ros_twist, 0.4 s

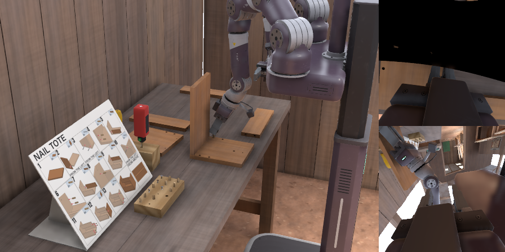R 206 -121 995, 0 100 -1, -100 0 -2, 49. L 352 15 812, 43 0 -90, -1 -100 0, 14. Base. Camera -204 1730 1663, 33 -85 -42, -93 -36 0

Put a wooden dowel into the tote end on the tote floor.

right_twist: {linear: {x: 0.000, y: 0.000, z: 0.000}, angular: {x: 0.00, y: 0.00, z: 0.00}}
right_gripper: {position: 0.049}
left_twist: {linear: {x: -0.002, y: 0.001, z: 0.015}, angular: {x: 0.00, y: 0.00, z: 0.00}}
left_gripper: {position: 0.014}
cmd_vel: {linear: {x: 0.000, y: 0.000}, angular: {z: 0.000}}
